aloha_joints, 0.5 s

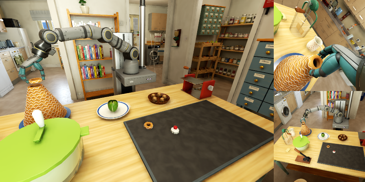R joints 68 52 4 45 -10 47 11, 313 -592 244, 0 1 -100, 28 -96 -1, 47, tips 13 9 104, 18 69 106, 4 68 105. Torso joints 581. Base. Camera 1023 -360 433, -84 36 -41, 39 92 -1
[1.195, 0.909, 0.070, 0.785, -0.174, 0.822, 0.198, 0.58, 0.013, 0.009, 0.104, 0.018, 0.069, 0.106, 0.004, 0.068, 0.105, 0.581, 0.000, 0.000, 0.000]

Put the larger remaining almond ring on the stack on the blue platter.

[1.209, 0.967, 0.067, 0.701, -0.169, 0.839, 0.188, 0.40, 0.014, 0.026, 0.102, 0.017, 0.058, 0.104, 0.004, 0.063, 0.104, 0.581, 0.000, 0.000, 0.000]
